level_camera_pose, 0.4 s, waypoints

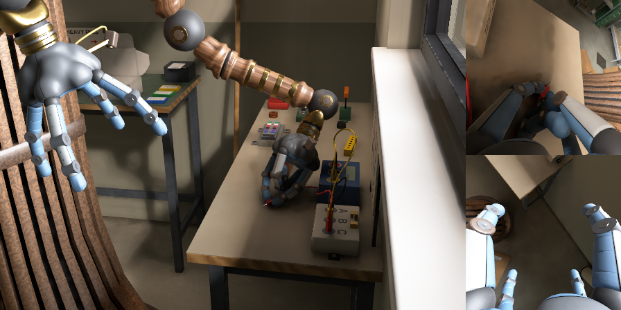R -233 328 790, 35 94 2, -7 5 -100, 195, tips 0 -110 179, 109 0 179, 0 109 179, -109 0 179. L 82 643 1172, -50 70 -50, -50 -71 -50, 0, tips 0 -27 137, 13 4 179, 0 24 94, -14 5 180. Camera 1507, -1 40 91, 100 4 0
R442582448535594502493505400195t500500500i500500500m500500500r500500500 L520661543450570450450429450000t500500500i500500500m500500500r500500500

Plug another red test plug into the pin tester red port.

R442582447 L521648544454573450443432454000t500493484i487497493m500499512r513496493
